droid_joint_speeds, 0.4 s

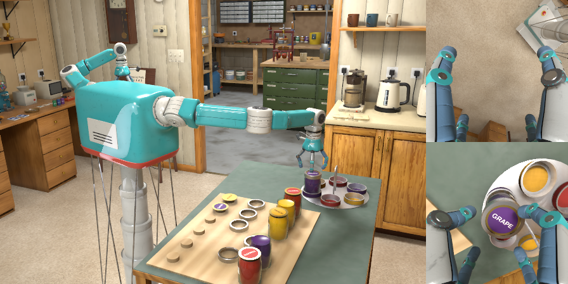R joints 43 81 -48 61 91 -82 53, 431 -658 979, 0 -1 -100, 42 -91 1, 76, tips 0 -44 123, 44 0 123, 0 45 123, -44 0 123. L joints 46 92 -16 112 -73 113 -52, 345 439 1203, 0 0 -100, 0 -100 0, 126, tips 0 73 123, 73 0 123, 0 -73 123, -73 0 123. Torso joints 524. Base. Camera -1050 -1359 1645, 72 61 -33, 63 -77 -3

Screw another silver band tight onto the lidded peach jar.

[-0.35, 0.61, 0.09, 0.77, 0.35, 0.14, -0.74, 0.35, 0.000, -0.005, 0.000, 0.004, 0.000, 0.000, 0.000, 0.002, 0.000, -0.005, 0.000, 0.000, -0.02, 0.00, 0.00, 0.01, -0.01, -0.01, 0.00, 0.00, 0.000, 0.000, 0.000, 0.000, 0.000, 0.000, 0.000, 0.000, 0.000, 0.000, 0.000, 0.000, 0.005, 0.000, 0.000, 0.000]
